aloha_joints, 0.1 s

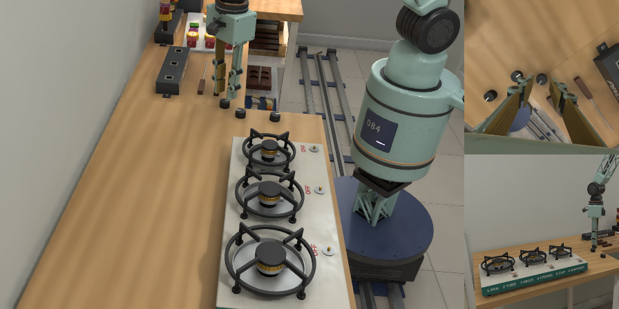R joints 24 29 122 -1 30 -27, 599 -253 62, 0 0 -100, 5 -100 0, 41. Torso joints 28. Base. Camera 1414 718 743, -54 -61 -59, -78 62 7
[0.416, 0.498, 2.123, -0.010, 0.521, -0.463, 0.23, 0.028, 0.000, 0.000, 0.000]

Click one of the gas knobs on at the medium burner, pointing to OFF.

[0.416, 0.502, 2.124, -0.011, 0.515, -0.462, 0.23, 0.028, 0.000, 0.000, 0.000]
